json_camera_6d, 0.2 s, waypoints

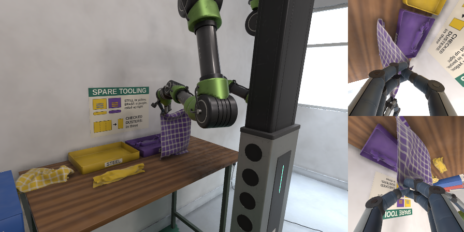R 91 -56 1266, -72 68 12, 8 26 -96, 0, tips 0 -1 141, 12 4 144, -12 2 143. L -59 -27 1134, -7 60 80, -69 -61 39, 0, tips 0 -1 141, 12 -5 147, -12 0 145. Base. Camera 1344, 4 -98 -21
{"right": {"position": [0.091, -0.056, 1.266], "rotation": [0.691, 0.682, 0.240, 0.080, 0.258, -0.963], "gripper": 0.000, "thumb": [0.000, -0.001, 0.141], "index": [0.012, 0.004, 0.144], "middle": [-0.012, 0.002, 0.143]}, "left": {"position": [-0.059, -0.027, 1.134], "rotation": [-0.720, 0.527, -0.452, -0.691, -0.607, 0.394], "gripper": 0.000, "thumb": [0.000, -0.001, 0.141], "index": [0.012, -0.005, 0.147], "middle": [-0.012, 0.000, 0.145]}, "base": [0.000, 0.000, 0.000]}

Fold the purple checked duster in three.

{"right": {"position": [0.062, -0.084, 1.294], "rotation": [0.651, 0.701, 0.290, 0.073, 0.322, -0.944], "gripper": 0.000, "thumb": [0.000, 0.013, 0.132], "index": [0.012, -0.008, 0.138], "middle": [-0.012, -0.009, 0.137]}, "left": {"position": [-0.088, -0.054, 1.162], "rotation": [-0.743, 0.517, -0.425, -0.662, -0.664, 0.349], "gripper": 0.000, "thumb": [0.000, -0.017, 0.131], "index": [0.012, 0.015, 0.136], "middle": [-0.012, 0.015, 0.136]}, "base": [0.000, 0.000, 0.000]}
